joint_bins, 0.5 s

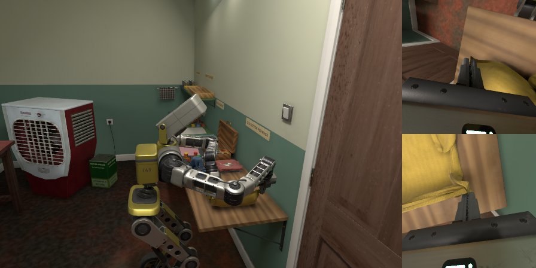R joints 81 38 -73 80 -89 84 -51, 545 -160 869, 10 31 -95, 100 0 10, 2. L joints 81 5 -86 114 -108 69 114, 276 -156 865, 3 -51 -86, -4 86 -51, 3. Torso joints 304. Base. Camera -30 -1246 1570, 19 93 -31, 98 -19 3

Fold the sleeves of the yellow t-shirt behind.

119 133 114 112 113 131 108 0 118 81 108 68 125 129 118 2 128 128 128 128
